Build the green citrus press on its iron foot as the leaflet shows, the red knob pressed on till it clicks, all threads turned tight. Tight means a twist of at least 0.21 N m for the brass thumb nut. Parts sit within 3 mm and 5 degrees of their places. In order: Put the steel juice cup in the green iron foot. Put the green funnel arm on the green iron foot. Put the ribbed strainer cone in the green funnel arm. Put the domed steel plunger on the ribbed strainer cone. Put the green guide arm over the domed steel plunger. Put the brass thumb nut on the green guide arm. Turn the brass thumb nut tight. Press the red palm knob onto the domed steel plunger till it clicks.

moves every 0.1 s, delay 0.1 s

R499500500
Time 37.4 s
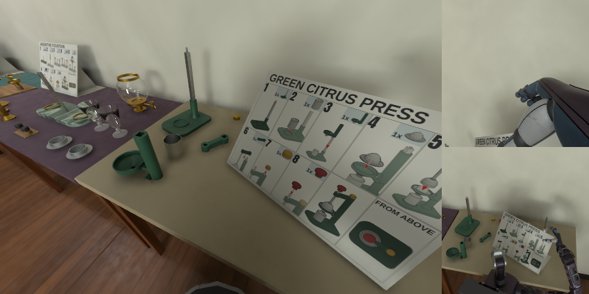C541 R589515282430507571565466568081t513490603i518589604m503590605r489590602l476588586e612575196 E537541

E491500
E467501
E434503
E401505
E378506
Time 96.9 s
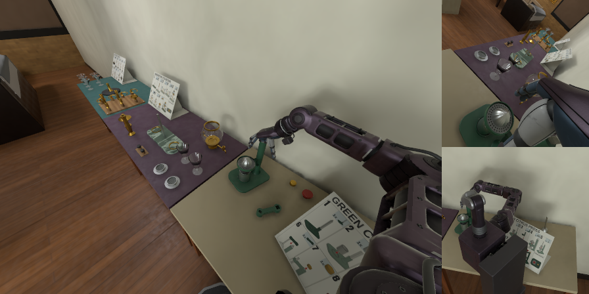C543 R544605357499600493424503565081t512489603i520589604m506590605r492534555l482533550e600564291 E486543

R516472472494521508500
R513478478496515506500
R507487487497508503500
hold
hold
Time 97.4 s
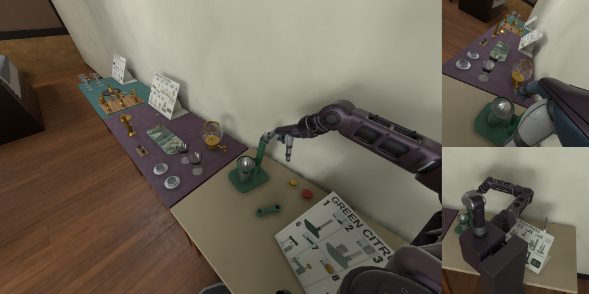C543 R551593345483598487449502586081t512489603i520589604m506590605r492534556l482533550e610557277 E486543

hold
hold
hold
R499500500
hold
hold
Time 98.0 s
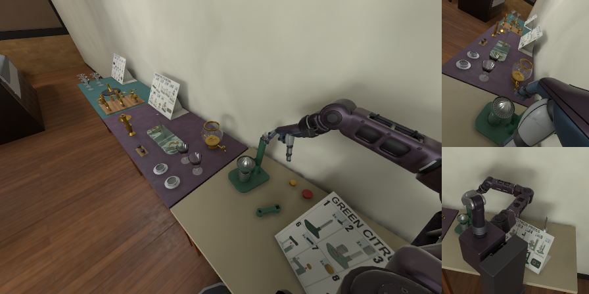C543 R551593345483598486449503586081t512489603i520589604m506590605r492534556l482533550e610557277 E486543

hold
B498499496
B491495484
B482491467
B474488451
B468485440
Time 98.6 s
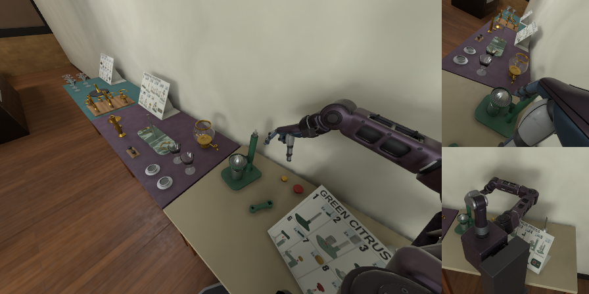C543 R552593344483598486449504586081t512489603i520589604m506590605r492534556l482533550e609557278 E486543

B464483434
B463483433
B468486440
B473488451
R495500501 B481491466
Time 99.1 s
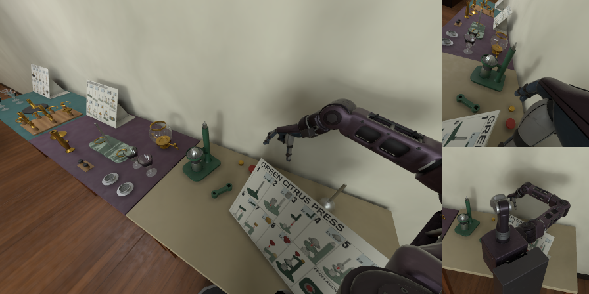C543 R551593345482598487449503586081t512489603i520589604m506590605r492534556l482533550e606557281 E486543

B491495482
B497496489
B497489481
B493479465
B489470449
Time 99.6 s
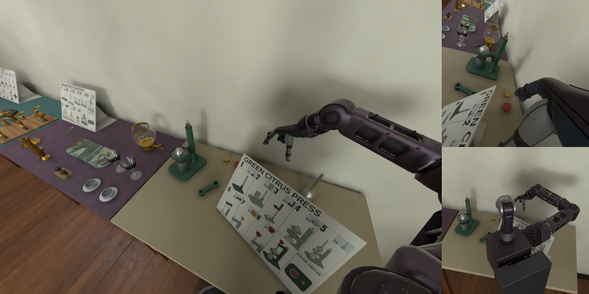C543 R552593345483598486449504586081t512489603i520589604m506590605r492534556l482533550e610557278 E486543

B486465439
B485462434
B485463435
B487467442
B490473453
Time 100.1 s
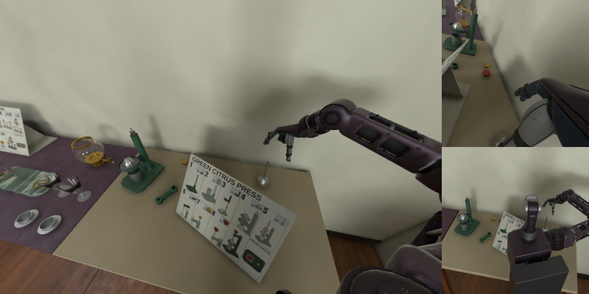C543 R551593345483598486449503586081t512489603i520589604m506590605r492534556l482533550e605557280 E486543

B494482469
B497492486
hold
hold
hold
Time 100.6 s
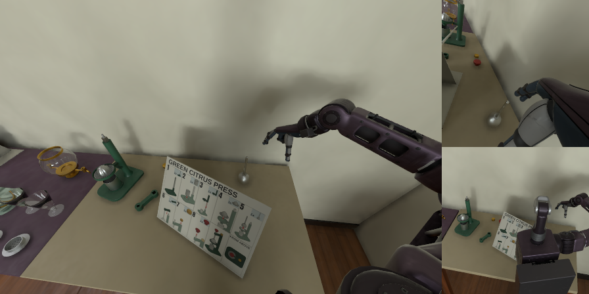C543 R550593345483598486449503586081t512489603i520589604m506590605r492534556l482533550e609557277 E486543

hold
hold
hold
hold
hold
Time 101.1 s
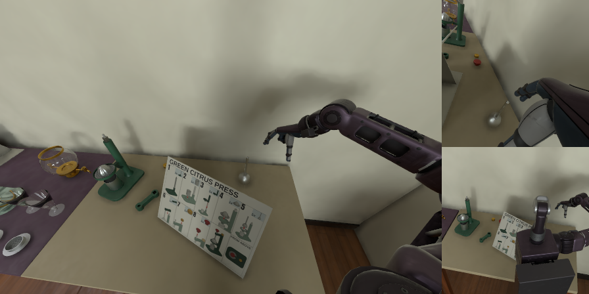C543 R551593345483598486449503586081t512489603i520589604m506590605r492534556l482533550e609557277 E486543

hold
hold
R500512503499504501500
R499527508498509503500
R499542512498515507500
R500550515498521509500
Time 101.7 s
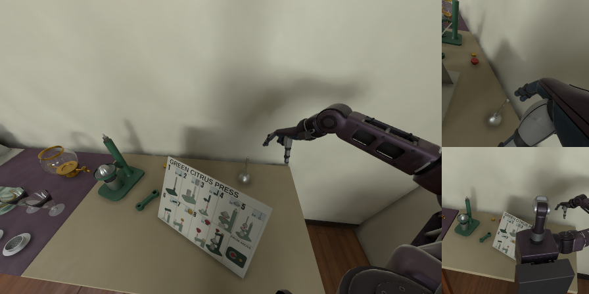C543 R551598346480597486454503589081t512489603i520589604m506590605r492534556l482533550e609558278 E486543

R501554515498526511500
R501553515498529512500
R500552514500529513500
R500551513501529513500
R498553513502529513500
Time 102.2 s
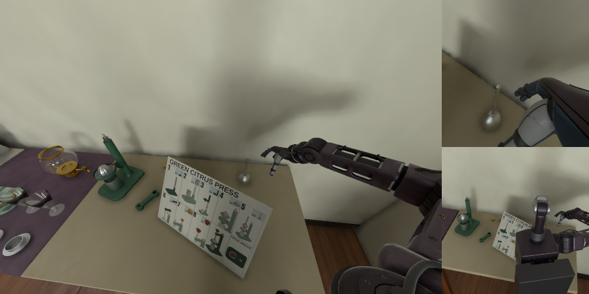C543 R551624355458591497496502600081t512489603i520589604m505590605r492534556l482533550e607566280 E486543

R497553513504529512500
R496552514505527511500
R495548514505523510500
R494541512504517507500
R493531509503512504500
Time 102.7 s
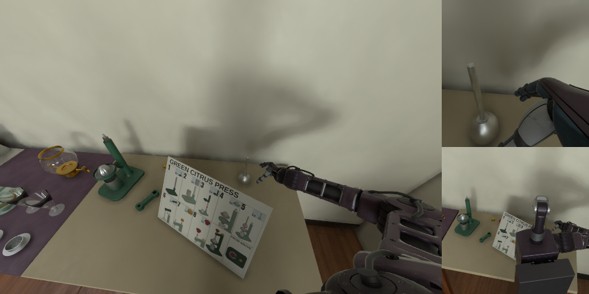C543 R549650363444579524540501592081t512489603i520589604m505590605r492533556l482533550e599587281 E486543

R495517505502507502500
R498506502
hold
hold
hold
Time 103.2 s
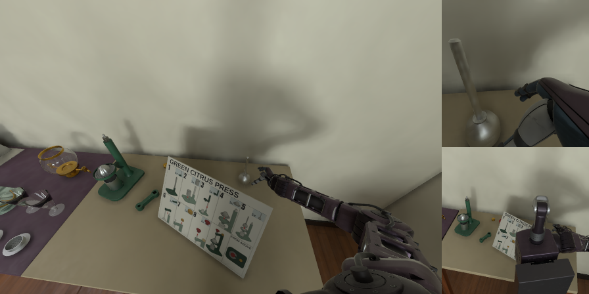C543 R548659366444576532550500587081t512489603i520589604m505590605r492533556l482533550e593597280 E486543

R492507503500500499500t500505501i499492501m500495500e492504506
R484515508
R478521511t500505501i500493501
R476523512t500507501i500495500m500495500
R478522511500501499500t500506500i500495500
R482517509t500505500i500496500m500495500
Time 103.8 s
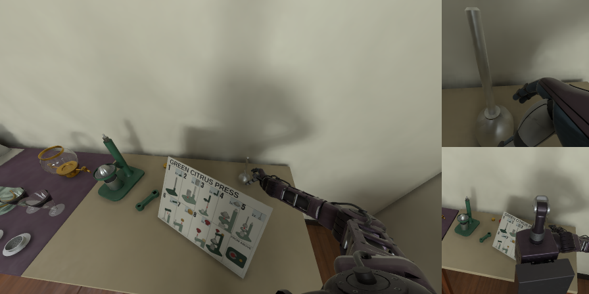C543 R540667370444577532550500587074t513496604i520580606m505584605r492533556l482533550e584604284 E486543

R488511506t500504500i500495500m500495500
R493507503t500505500i500495500m500495500
Rt500505500i500496500m500495500
Rt500499500i500501500m500495500
R499499500t500499500m500495500
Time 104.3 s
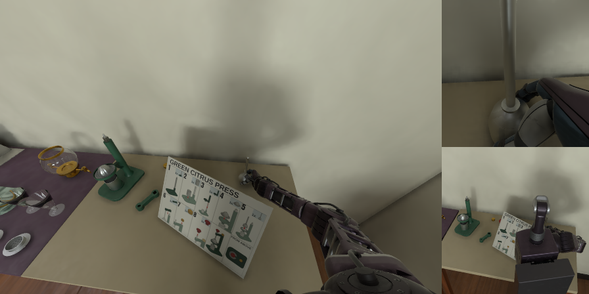C543 R535673373445577532551500586061t513502604i520574605m505577605r492534556l482533550e576609286 E486543

Rt500501500i500499500m500500499
Rt501519500i499491500m500494499r500500499l500500499
Rt502535495i499484499m500486497r500500497l500500498
Rt503545489i499478497m499480496
Rt503542489m499479495r500500497l501500498
